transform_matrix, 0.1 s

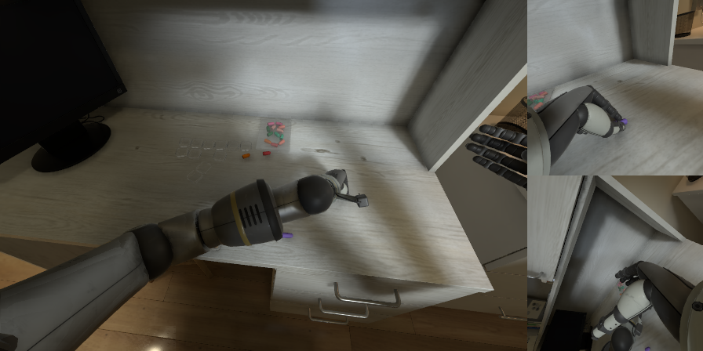R 524 -264 1050, 31 94 11, 88 -25 -40, 81, tips 13 -10 103, 18 89 104, 3 90 105, -11 90 102, -24 88 86. L 633 -167 765, 7 -50 -86, -98 11 -14, 0, tips 13 -32 105, 14 -47 106, 5 -37 63, -8 -34 55, -18 -33 50. Camera 292 8 1231, 63 7 -77, 11 -99 0
right matrix: 0.349 0.883 0.314 0.524 -0.218 -0.249 0.944 -0.264 0.912 -0.397 0.105 1.050; gripper: 0.081; thumb: 0.013 -0.010 0.103; index: 0.018 0.089 0.104; middle: 0.003 0.090 0.105; ring: -0.011 0.090 0.102; little: -0.024 0.088 0.086
left matrix: -0.168 -0.984 0.065 0.633 -0.856 0.113 -0.504 -0.167 0.488 -0.141 -0.861 0.765; gripper: 0.000; thumb: 0.013 -0.032 0.105; index: 0.014 -0.047 0.106; middle: 0.005 -0.037 0.063; ring: -0.008 -0.034 0.055; little: -0.018 -0.033 0.050

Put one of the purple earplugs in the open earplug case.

left matrix: -0.168 -0.984 0.065 0.633 -0.856 0.113 -0.504 -0.167 0.488 -0.141 -0.861 0.773; thumb: 0.013 -0.038 0.105; index: 0.015 -0.040 0.105; ring: -0.008 -0.034 0.056
